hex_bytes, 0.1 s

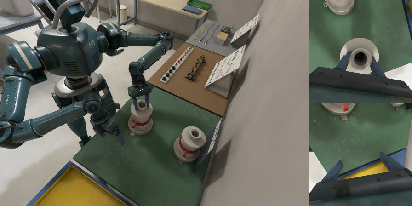R -120 651 351, 29 94 -16, 83 -34 -45, 110. L 4 636 545, 18 93 -31, -86 0 -51, 55. Base. Camera 812, 8 74 67, 99 -11 0

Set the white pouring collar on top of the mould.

8008008008008008000007F6800819800800800965800800800
